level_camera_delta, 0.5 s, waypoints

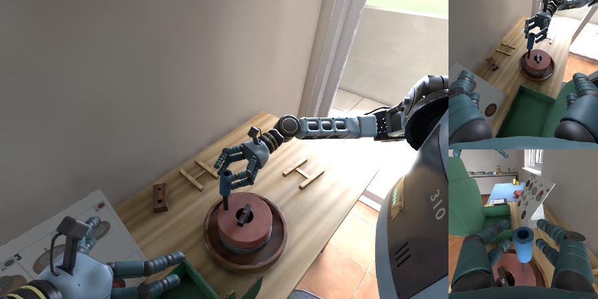R -9 483 422, -80 26 -55, -57 1 82, 42, tips 19 -29 131, 19 29 131, -19 30 131, -19 -30 131. L -156 363 168, 30 61 73, 93 -1 -37, 112, tips 19 81 122, 19 -81 122, -19 -81 122, -19 81 122. Base. Camera 737, -2 68 73, 100 3 0

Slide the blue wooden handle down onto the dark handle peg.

R502500502492501512471t500514500i500486500m500492500r500509500 L500500500t500500500i500501500m500501500r500500500 B500500500
